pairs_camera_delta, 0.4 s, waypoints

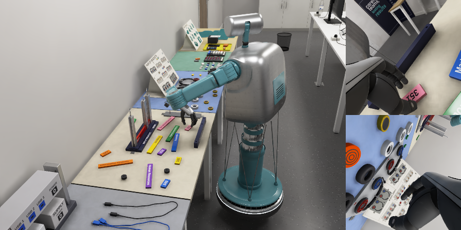R 314 -364 2507, -63 0 78, -72 37 -58, 27, tips 15 17 124, 15 76 125, 7 44 74. L 98 56 1949, 8 88 46, -86 -18 49, 38, tips 15 -20 125, 21 -73 125, 4 -73 125. Base. Camera 1005, -6 -88 -47

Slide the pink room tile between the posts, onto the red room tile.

R: position x=+0 y=+0 z=+0 grip=-1 thumb thumb_x=+0 thumb_y=+1 thumb_z=+0 index index_x=+1 index_y=+1 index_z=+0 middle middle_x=+0 middle_y=+0 middle_z=+0 | L: position x=+1 y=+21 z=+12 rotation rx=-0.2 ry=-0.7 rz=+0.2 grip=-1 thumb thumb_x=+0 thumb_y=+0 thumb_z=+0 index index_x=+0 index_y=+1 index_z=+0 middle middle_x=+0 middle_y=+0 middle_z=+0 | base forward=+0 left=+0 turn_left=+0.0
